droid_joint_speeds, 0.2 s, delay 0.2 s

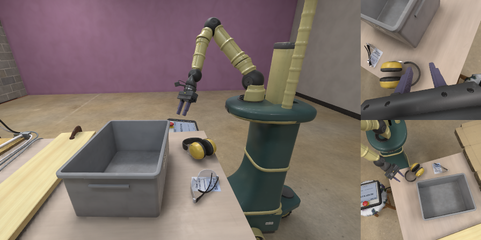R joints 48 40 53 140 -159 8 -64, 459 66 175, 37 43 -83, 61 -78 -14, 40. Torso joints 678. Camera 497 951 503, -3 -92 -39, -100 4 -1

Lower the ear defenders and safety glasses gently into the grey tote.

[-0.07, 0.26, -0.11, 0.01, -0.06, 0.13, -0.16, 0.64, -0.001]
